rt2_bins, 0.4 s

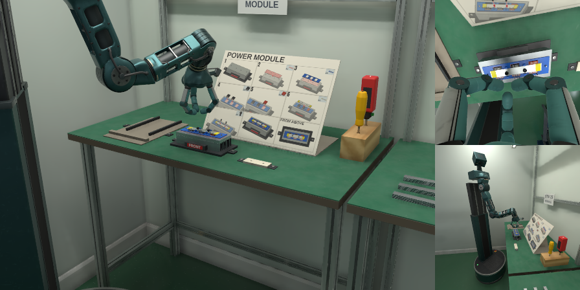R 417 170 908, -1 2 -100, 5 -100 -2, 15, tips 0 -16 137, 14 8 136, -14 8 137. Base. Camera 164 -1181 1303, 21 91 -34, 97 -23 -1

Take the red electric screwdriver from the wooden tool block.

0 128 127 128 128 128 128 228 128 128 128 128 128 128 128 128 128 141 127 108
